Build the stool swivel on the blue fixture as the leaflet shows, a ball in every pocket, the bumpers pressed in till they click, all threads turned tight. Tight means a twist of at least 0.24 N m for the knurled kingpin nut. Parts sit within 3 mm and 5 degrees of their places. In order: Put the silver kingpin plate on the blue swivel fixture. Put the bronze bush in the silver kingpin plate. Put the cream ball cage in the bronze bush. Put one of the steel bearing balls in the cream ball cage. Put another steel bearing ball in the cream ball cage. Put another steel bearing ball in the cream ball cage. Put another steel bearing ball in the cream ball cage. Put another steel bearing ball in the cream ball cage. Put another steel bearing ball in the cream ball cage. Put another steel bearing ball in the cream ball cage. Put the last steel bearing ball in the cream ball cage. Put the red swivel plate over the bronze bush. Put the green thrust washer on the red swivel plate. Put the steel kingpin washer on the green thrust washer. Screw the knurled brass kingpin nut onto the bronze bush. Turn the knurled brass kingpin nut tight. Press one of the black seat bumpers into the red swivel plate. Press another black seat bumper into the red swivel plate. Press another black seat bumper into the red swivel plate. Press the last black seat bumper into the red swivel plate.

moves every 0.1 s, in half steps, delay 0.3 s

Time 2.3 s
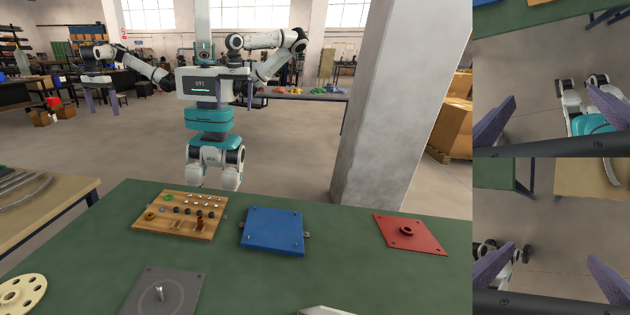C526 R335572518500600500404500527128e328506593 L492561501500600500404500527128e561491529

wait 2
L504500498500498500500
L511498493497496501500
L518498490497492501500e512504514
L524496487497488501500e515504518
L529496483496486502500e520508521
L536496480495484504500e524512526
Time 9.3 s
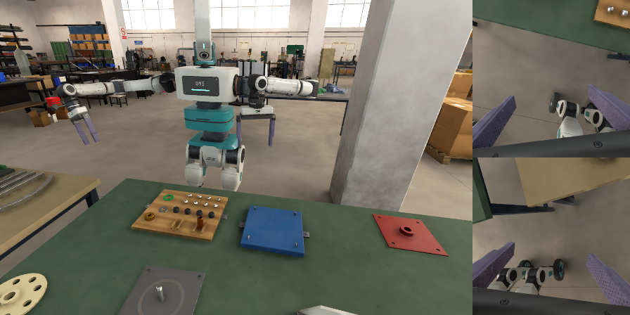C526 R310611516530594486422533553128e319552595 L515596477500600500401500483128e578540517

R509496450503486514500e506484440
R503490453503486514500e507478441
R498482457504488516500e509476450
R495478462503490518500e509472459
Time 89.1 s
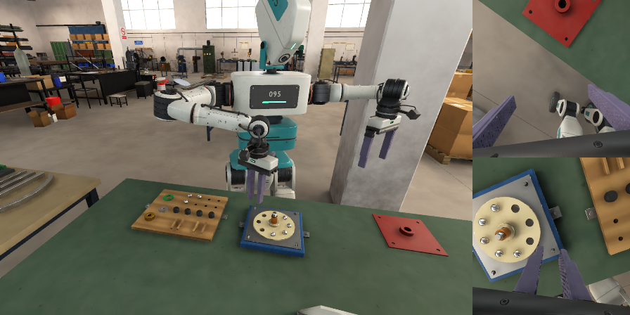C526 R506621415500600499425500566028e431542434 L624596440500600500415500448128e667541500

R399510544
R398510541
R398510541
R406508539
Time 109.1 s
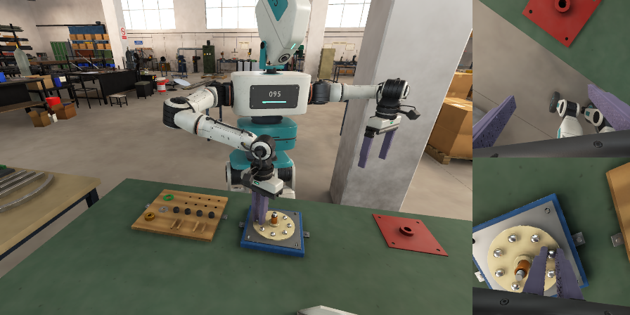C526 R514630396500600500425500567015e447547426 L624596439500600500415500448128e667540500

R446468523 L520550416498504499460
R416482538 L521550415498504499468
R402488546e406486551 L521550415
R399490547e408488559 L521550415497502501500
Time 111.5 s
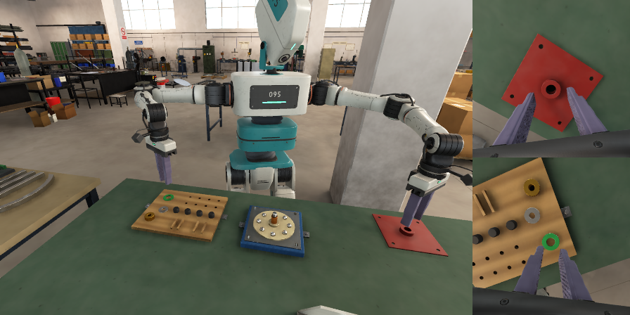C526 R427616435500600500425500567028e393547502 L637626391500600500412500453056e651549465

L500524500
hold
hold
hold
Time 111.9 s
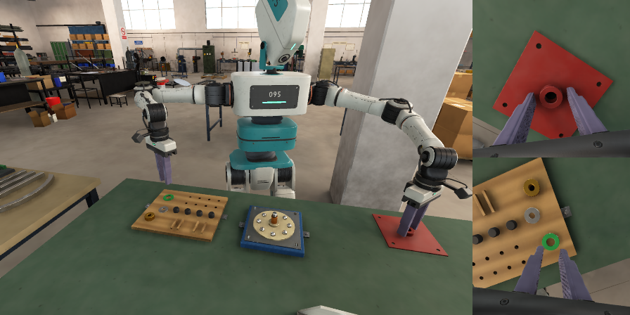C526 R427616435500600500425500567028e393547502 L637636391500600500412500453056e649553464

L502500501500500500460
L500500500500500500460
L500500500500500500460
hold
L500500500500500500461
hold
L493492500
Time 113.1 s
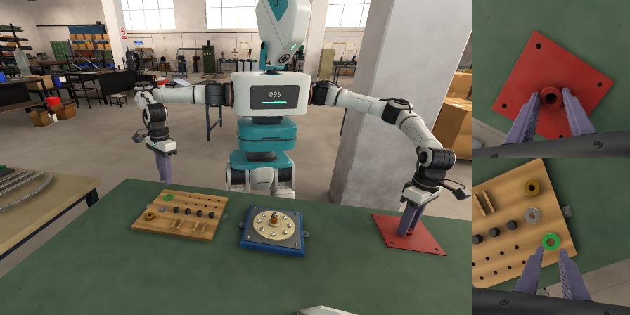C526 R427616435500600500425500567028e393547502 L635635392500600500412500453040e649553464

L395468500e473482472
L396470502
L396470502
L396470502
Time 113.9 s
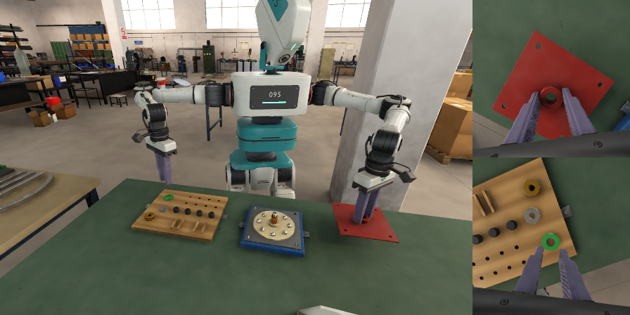C526 R427616435500600500425500567028e393547502 L591622392500600500412500452040e635548450

L396474502
L396474502
L396480502
L395488504
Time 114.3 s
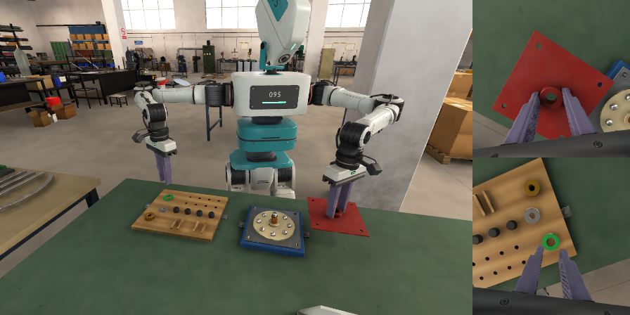C526 R427616435500600500425500567028e393547502 L569617392500600501412500452040e621546442

L395492504
L395492504
L405496503
L426500502
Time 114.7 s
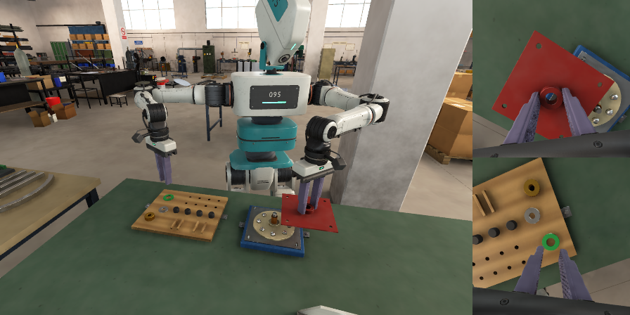C526 R427616435500600500425500567028e393547502 L549615393500600501412501452040e608545438

L457500502497500501500
L484496500
hold
hold
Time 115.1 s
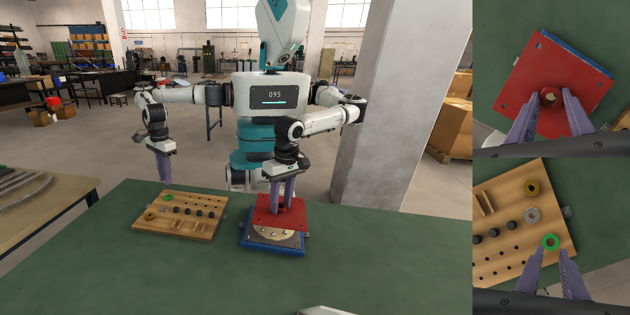C526 R427616435500600500425500567028e393547502 L528615393500600501412501453040e590546436

hold
L499504502502500501500
L499512502
L501516503502500501500
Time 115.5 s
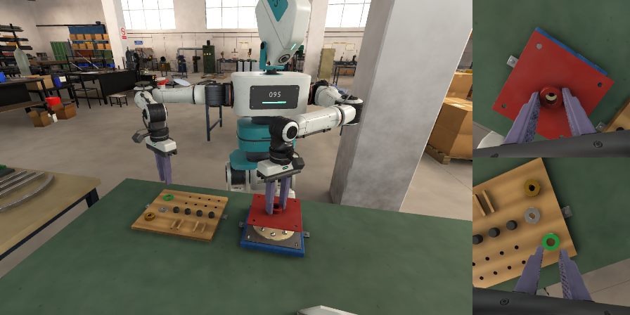C526 R427616435500600500425500567028e393547502 L526616393500600500412500452040e588546436

L502512501502500501500
L500504500
hold
L499494502
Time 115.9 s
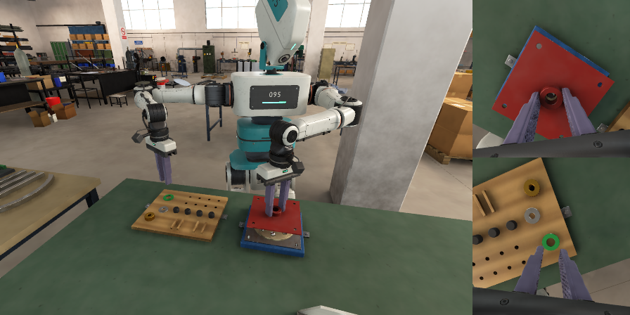C526 R427616435500600500425500567028e393547502 L526619393499600501412500452040e588548436

hold
hold
L500496500
hold
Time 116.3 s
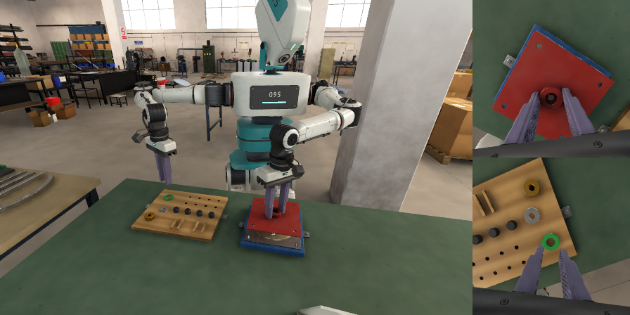C526 R427616435500600500425500567028e393547502 L526620393499600501412500452040e588548436

L500498500
L498500499
L500498500
L502498501
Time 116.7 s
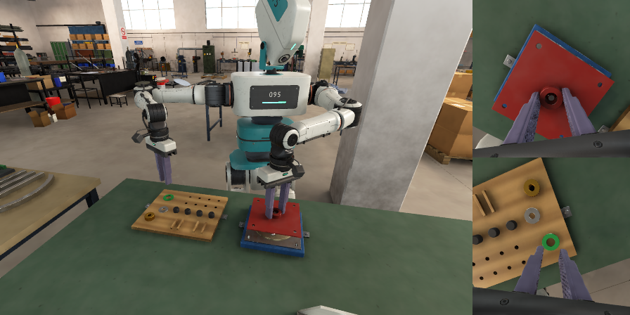C526 R427616435500600500425500567028e393547502 L526620393499600501412500452040e588549436

L502494504
L500494504
hold
L496496500
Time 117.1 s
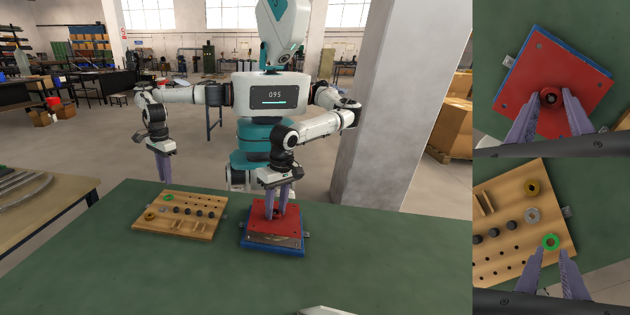C526 R427616435500600500425500567028e393547502 L526621393499600501412500452040e588549436

L498498499
L501500498
hold
L503498499
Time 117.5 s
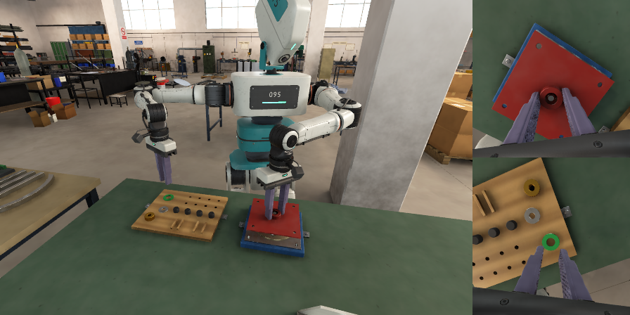C526 R427616435500600500425500567028e393547502 L526622393499600501412500452040e587549436

L501496503
hold
L499494502
L497494501
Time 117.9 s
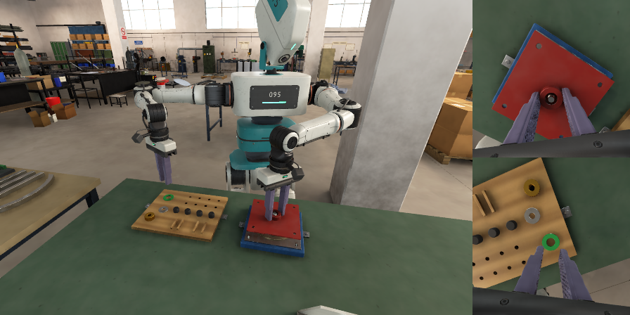C526 R427616435500600500425500567028e393547502 L526622393499600502412500452040e587550437

L498494499
hold
hold
L502496501
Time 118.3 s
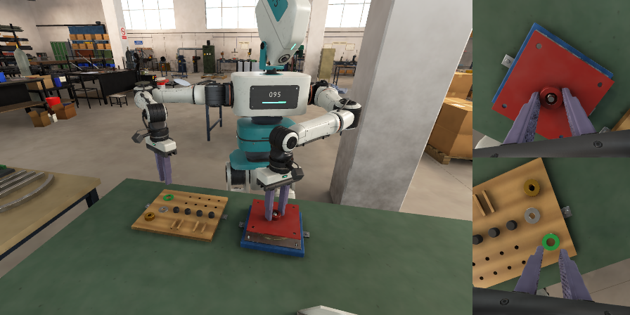C526 R427616435500600500425500567028e393547502 L526622393499600501412500452040e587550437

L502500501
L500502500
L500504500
L500504500
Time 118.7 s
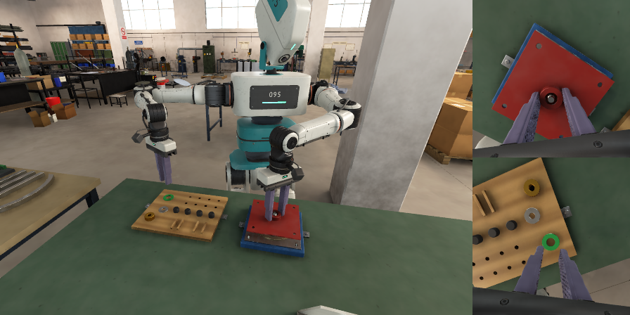C526 R427616435500600500425500567028e393547502 L526623393499600501412500452040e587550437

L500504500
L500502500
L500502500
L500502500
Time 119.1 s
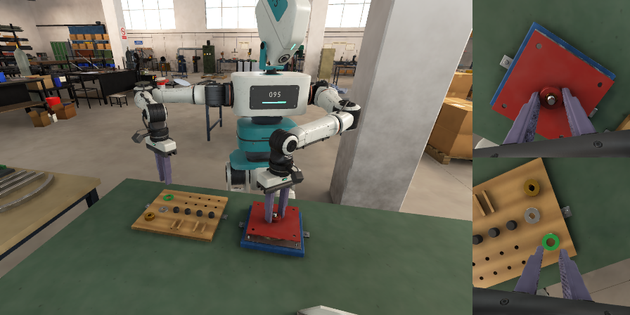C526 R427616435500600500425500567028e393547502 L526625393499600502412500452040e587551437

L500500500
hold
hold
R500526500500500500526 L501502503502500501514
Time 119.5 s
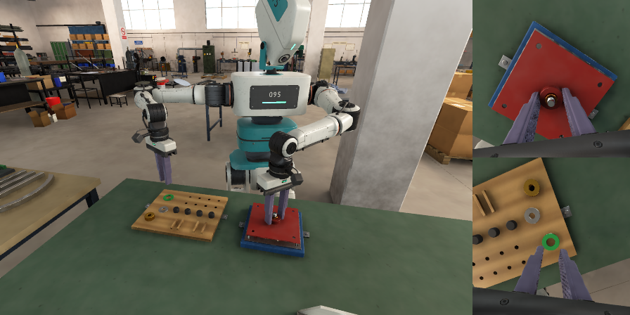C526 R427616435500600500425500567028e393547502 L526626393499600501412500452040e587552437

R500550500 L501498503
R500558500 L502474501
R500550500 L507448504500500500500
R500530500 L529446518
L554460530
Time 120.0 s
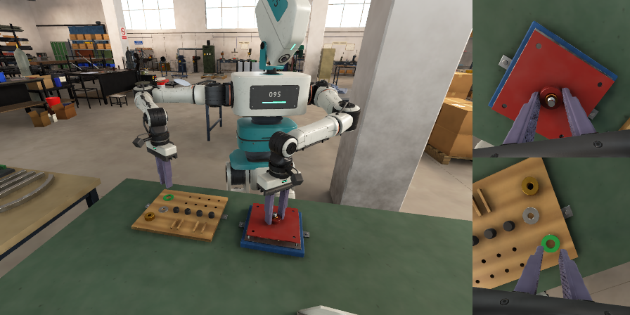C526 R427621435500600500425500567028e393547502 L526626393499600501412500452044e587552437

L577474539500498500500
L589484547
L594488550
L595490551503498499500
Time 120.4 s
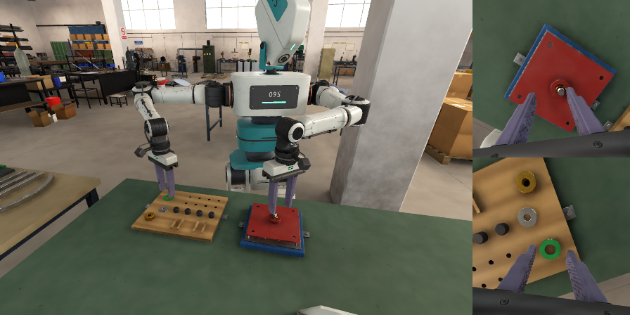C526 R427628435500600500425500567054e393546501 L534615398499600501412499452054e602545437

L595490551
L594488553
L594488553501498498500
L595490551e584490558
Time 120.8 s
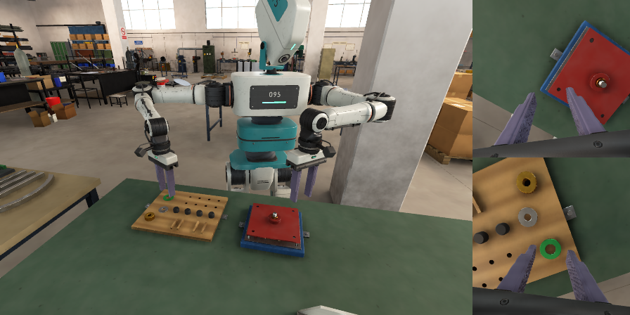C526 R427628435500600500425500567054e393546501 L554612408499600500413499451054e624544444

Re501506503 L595490551e581490563
L595490551e574494571
L595490551503498499500e570498577
Re499500502 L595488551e565496586
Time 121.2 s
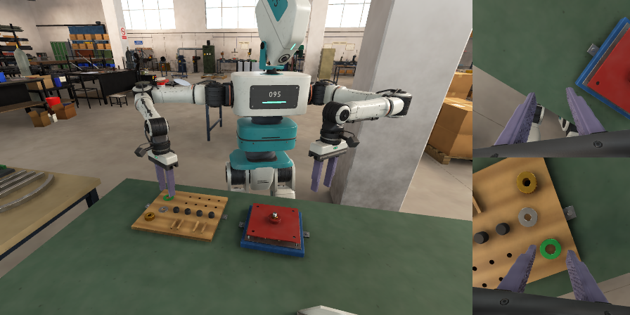C526 R427628435500600500425500567054e393546501 L572610418499600499413499450054e639543453

L594490550501498498500e558498589
L593490551e553500598
R500498500 L594488550
L592488549503498499500
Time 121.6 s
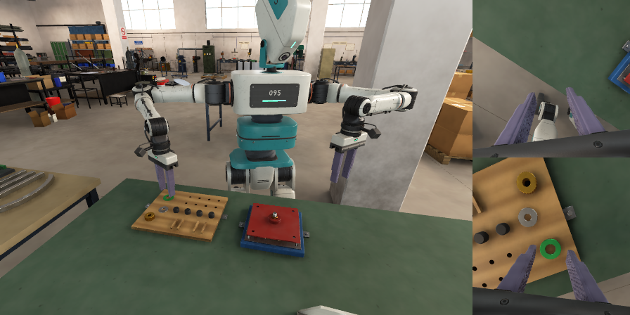C526 R427628435500600500425500567054e393546501 L593607429499600500414499449054e655542471

L578488540501498498500
L559492534
L534496518
hold
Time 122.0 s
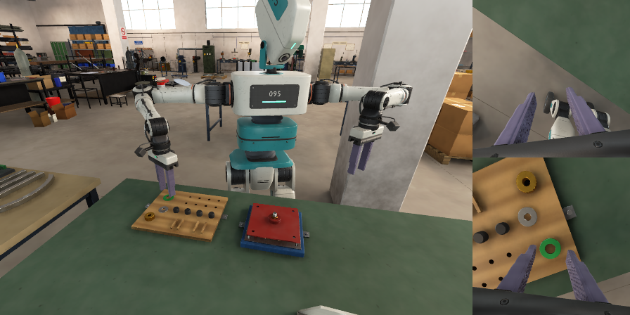C526 R427628435500600500425500567054e393547501 L615604441499600500415499448054e667542498

hold
L500500500
R500502500
R501516498
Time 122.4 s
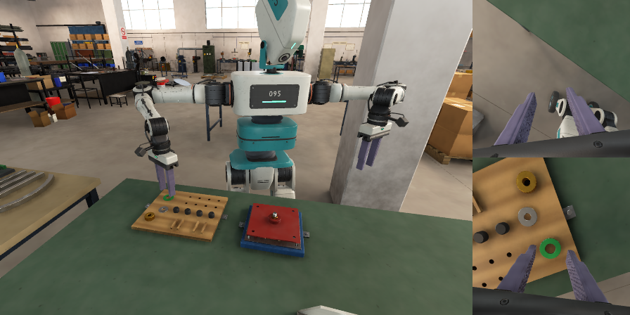C526 R427628435500600500425500567054e393547501 L621604444500600500414500448054e668543503

R500530496
R499530497
R500522500
R502512501
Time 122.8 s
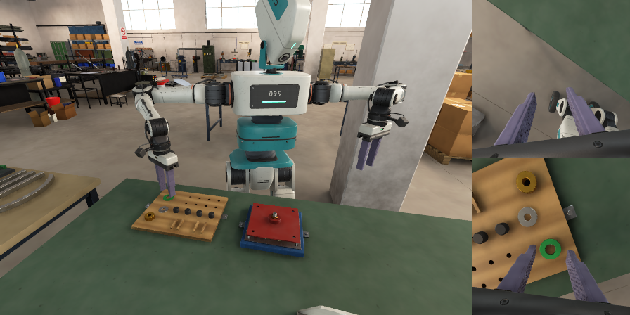C526 R427631435500600500425500567054e393547499 L621604444500600500414500448054e668543503

hold
hold
R500500500
R500500500500500500484
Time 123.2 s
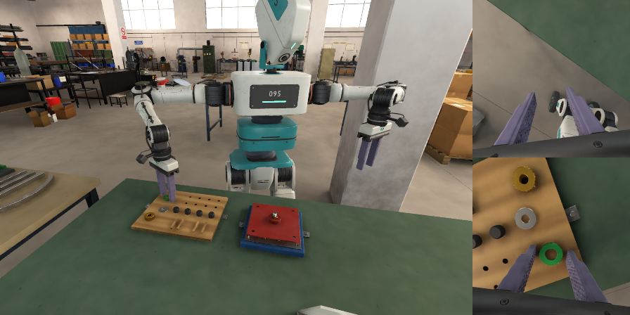C526 R427635435500600500425500567054e393546499 L621604444500600500414500448054e668543503

hold
hold
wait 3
R501498498
R513484494500500500496
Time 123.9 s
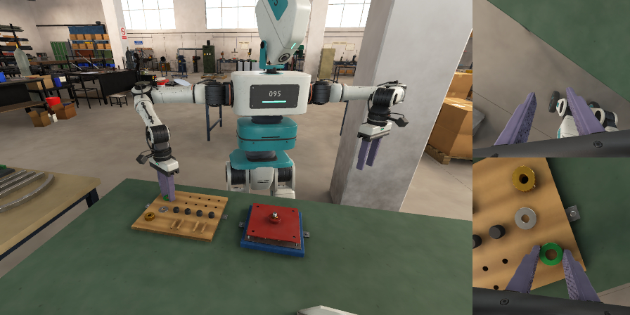C526 R427635435500600500425500567041e393546499 L621604444500600500414500448054e668543503

R531470488
R560472473
R587478461
R601482456
R605482458
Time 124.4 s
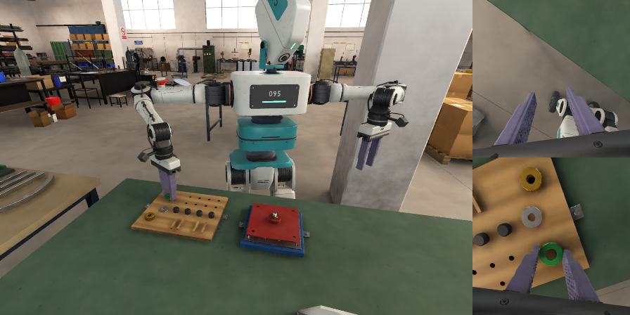C526 R430631433500600500425500567041e393546497 L621604444500600500414500448054e668543503

R605482458
R604482455e550486395
R604484455e558484397
R604482455e565484404
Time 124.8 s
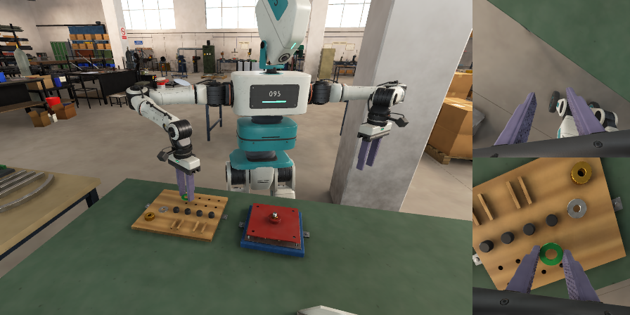C526 R451627425499600500425499567041e398544475 L621604444500600500414500448054e668543503

R604482455e569486413
R604482455e576486420
R604482455 L500500500
R604482455
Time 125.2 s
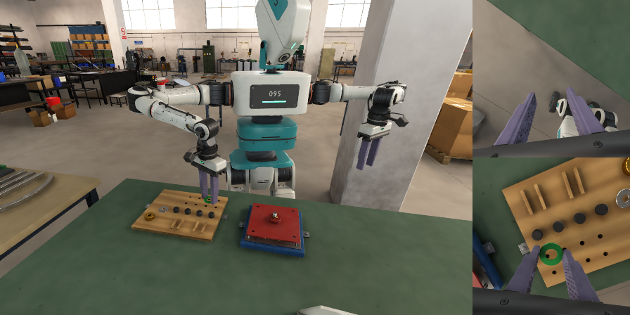C526 R473623415499600501426499567041e410541452 L621604444500600500414500448054e668542503

R603482457
R603482457
R604488455
R600492458e598496466
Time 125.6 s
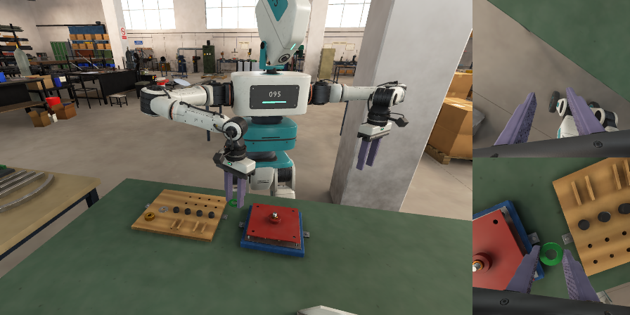C526 R496619406499600501426499567041e429539435 L621604444500600500414500448054e668543503

R578500468
R552506476
R524508487
hold
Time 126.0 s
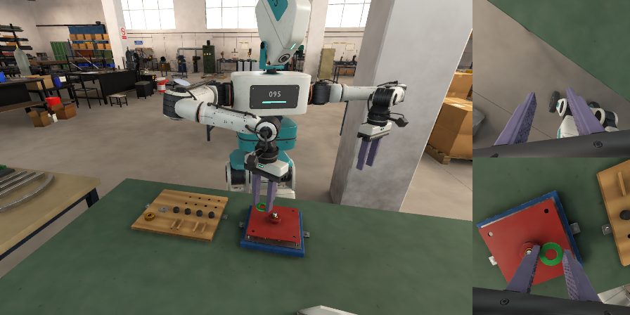C526 R519617397499600501426499567041e451539425 L621604444500600500415500448054e668543503

R500500500
hold
hold
R500504500502500504500
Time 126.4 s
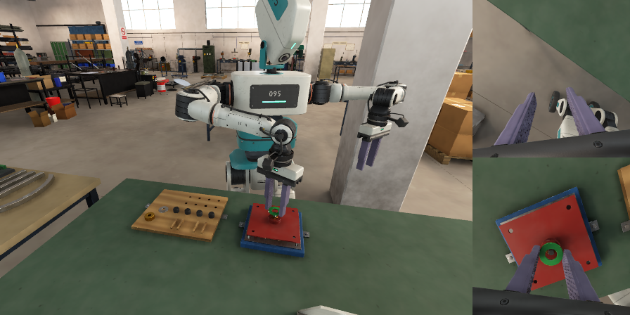C526 R526617393500600500425500567041e458540424 L621604444500600500414500448054e668543503

R500508500506500506500
R500510500508500510500
R501510498508500510500
R501508498506500509500
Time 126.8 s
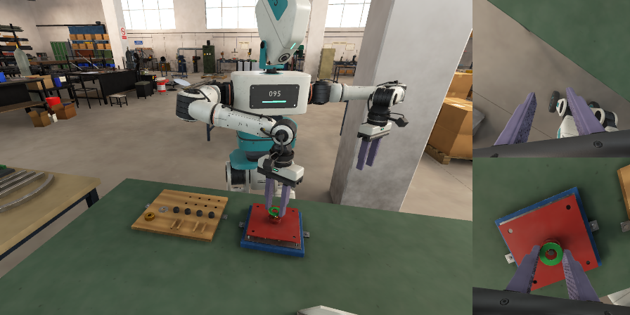C526 R526618393498600501425498567041e459540424 L621604444500600500414500448054e668543503

R500508500506500509500
R500508500506500509500
R501508498506500509500
R501508498504500505500
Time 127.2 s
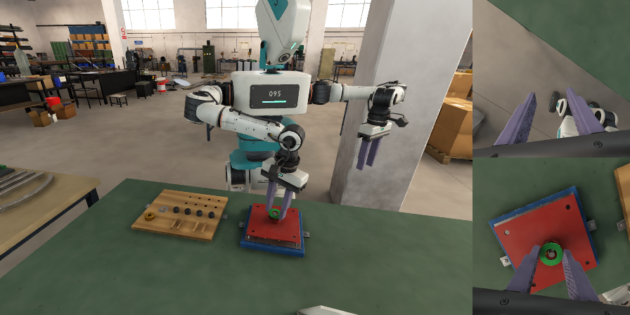C526 R526620393491599508426488566041e467542423 L621604444500600500415500448054e668543503

R500508500
R496506502
R493502503
R495502501494500494500
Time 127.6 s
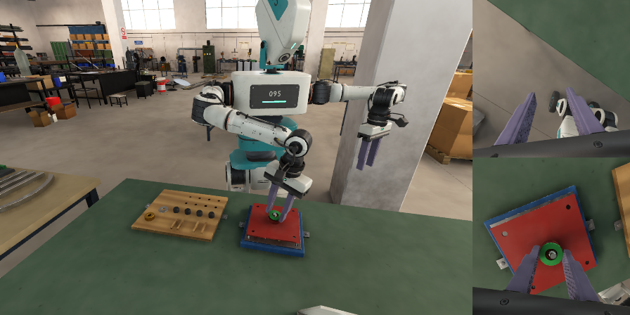C526 R526622393487598511427483566041e471543423 L621604444500600500414500448054e668543503

R497504501490500489500
R498504499489500487500
R500504500489500487500
R500504500492500490500
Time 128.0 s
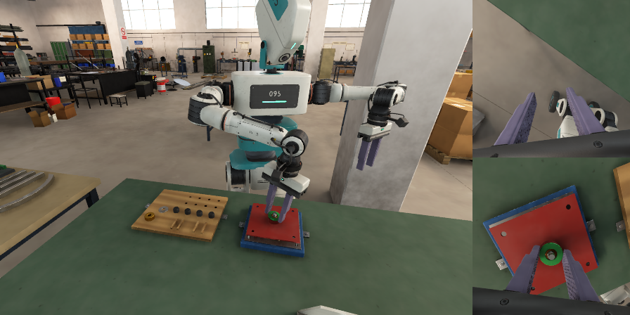C526 R526623393491599507426489566041e466543423 L621604444500600500414500448054e668543503

R500502500494500494500
R500502500498500496500
hold
hold
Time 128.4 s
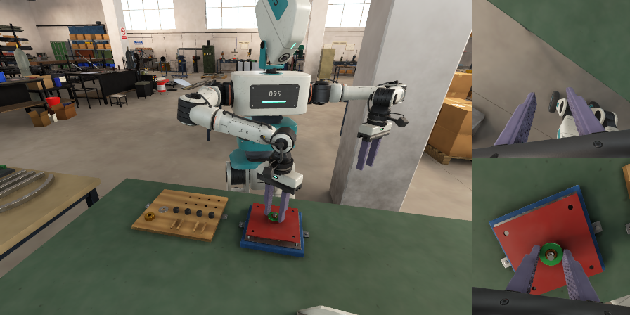C526 R526623393499600501425499567041e460543423 L621604444500600500414500448054e668543503

hold
hold
R502500501500500500510
hold
hold
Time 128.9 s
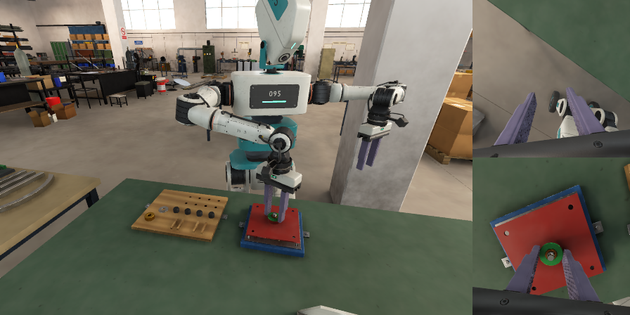C526 R526623393500600500425500567041e458543424 L621604444500600500415500448054e668543503

hold
hold
hold
R497488498e500486500
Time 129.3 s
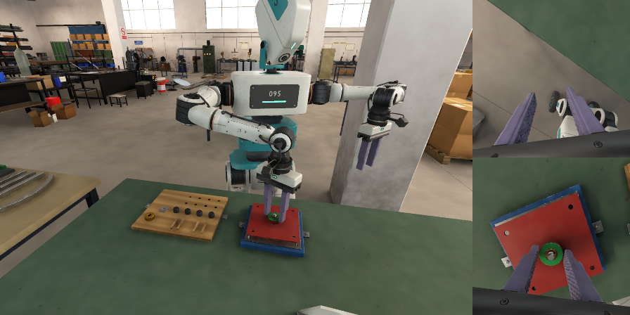C526 R526623393500600500425500567051e458543424 L621604444500600500414500448054e668543503

R493466500
R471460506
R437474516
R410492521
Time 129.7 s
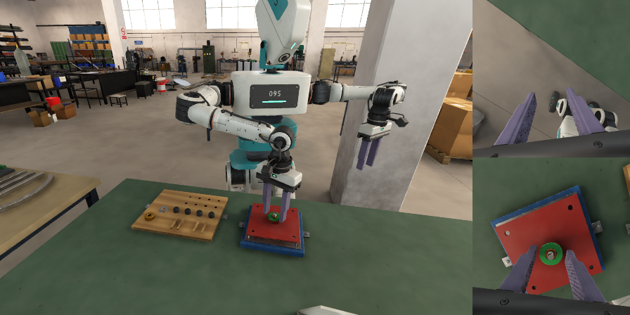C526 R526621393500600500425500567051e458542424 L621604444500600500414500448054e668542503

R399504523
R397510524e407496542
R396514526
R394514525
